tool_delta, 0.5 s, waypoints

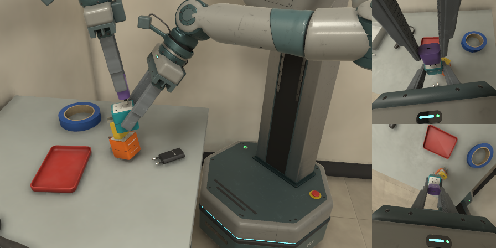R -139 373 708, 17 99 -3, -18 6 98, 39. L -129 461 703, -59 79 -16, -18 7 98, 50. Camera 588, 0 56 83, 100 0 0

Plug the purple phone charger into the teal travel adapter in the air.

R485489477500500500490 L506489473500500500490
